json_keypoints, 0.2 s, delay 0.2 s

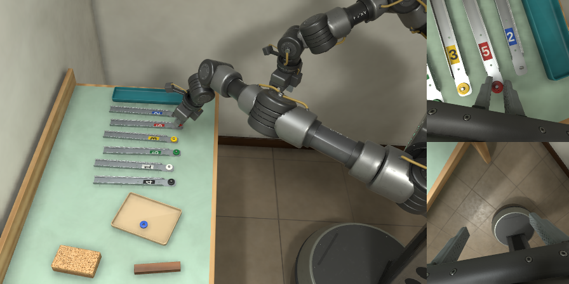R 521 82 173, 0 0 -100, 0 -100 0, 110. L 789 257 32, 40 3 -92, 8 -100 0, 21. Camera 159 1002 1050, 36 -55 -75, -80 -59 5
{"right": {"points": [521.2, 82.4, 292.8, 521.2, 147.3, 172.7, 521.2, 17.3, 172.9]}, "left": {"points": [740.9, 253.1, 141.8, 790.4, 236.2, 31.9, 787.1, 277.0, 31.7]}}

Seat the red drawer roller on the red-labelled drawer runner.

{"right": {"points": [521.3, 82.2, 292.7, 521.4, 147.1, 172.7, 521.4, 17.1, 172.8]}, "left": {"points": [749.3, 252.1, 137.7, 795.2, 240.8, 26.4, 792.5, 271.7, 26.4]}}
